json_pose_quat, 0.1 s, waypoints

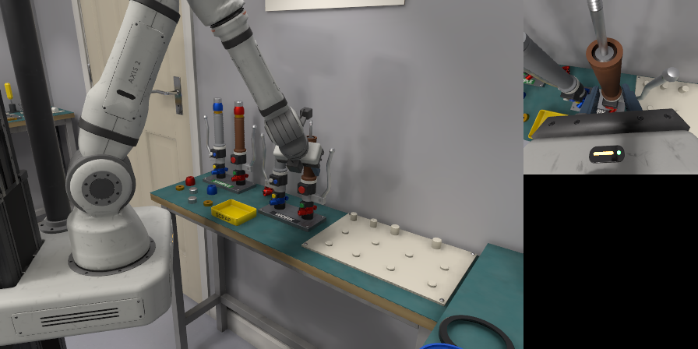R 531 203 153, 45 58 -68, 79 -62 0, 42. Camera 223 -719 499, 18 92 -35, 98 -20 0
{"arm": {"position": [0.531, 0.203, 0.153], "rotation": [0.176, -0.824, -0.401, -0.359], "gripper": 0.042}}

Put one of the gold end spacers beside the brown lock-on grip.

{"arm": {"position": [0.509, 0.183, 0.177], "rotation": [0.176, -0.826, -0.401, -0.356]}}
